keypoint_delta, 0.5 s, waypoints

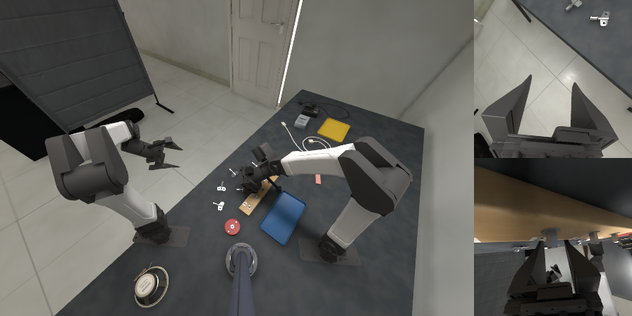R 36 628 355, -71 71 0, 1 0 -100, 37. L -251 529 448, 53 79 30, -6 39 -92, 75. Camera 641, 0 76 65, 100 0 0

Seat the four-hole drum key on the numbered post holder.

R500478500500499490500499510 L500500500
